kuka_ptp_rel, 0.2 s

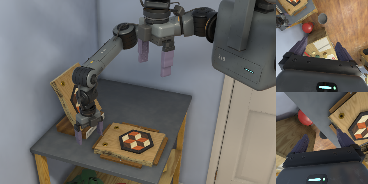R joints 77 37 -97 65 -72 -3 22, 570 -312 985, 0 0 -100, -99 -13 0, 94. L joints 146 -5 -139 64 -80 71 139, 530 72 1472, 0 0 -100, 0 100 0, 94. Torso joints 744. Base. Camera 1003 701 1839, -48 -72 -50, -84 55 2

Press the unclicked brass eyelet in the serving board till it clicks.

END
